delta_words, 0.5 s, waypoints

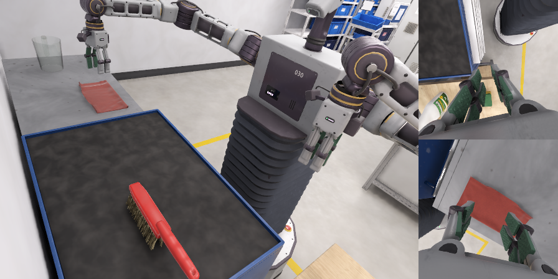R -392 458 1041, 1 100 -7, -78 5 62, 66. L 303 346 461, -1 100 0, 68 1 73, 23. Camera 1512, 9 58 81, 99 -16 0

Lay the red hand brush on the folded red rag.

R right 91 up 33 near 170 tipnear 6 ccw 20 tipleft 1 close 6 L right 1 tipaway 0 open 1
